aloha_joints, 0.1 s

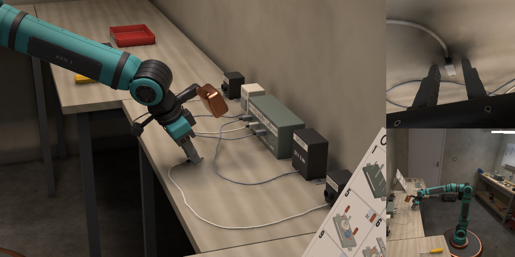R joints 32 -2 113 17 47 -38, 631 -299 880, 43 -2 -90, 6 100 0, 32. Camera 61 -1585 1567, 37 84 -40, 91 -41 -2
[0.557, -0.031, 1.965, 0.293, 0.828, -0.658, 0.29]

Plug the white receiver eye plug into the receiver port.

[0.556, -0.029, 1.968, 0.294, 0.821, -0.659, 0.29]
